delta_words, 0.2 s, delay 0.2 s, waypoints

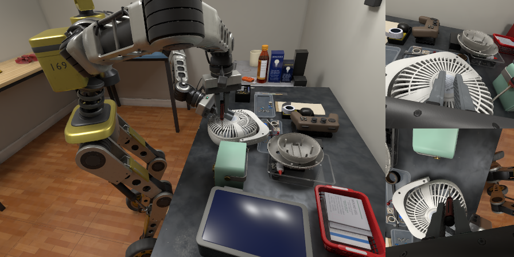R 67 358 614, 0 100 0, -99 0 -15, 14. L 106 428 687, 85 38 -35, -38 0 -92, 16. Base. Camera 1271, -5 57 82, 100 8 0

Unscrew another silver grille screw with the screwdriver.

R down 9 near 2 tipaway 0 close 14 L left 1 down 9 away 2 tipaway 1 tipleft 1 B501500500
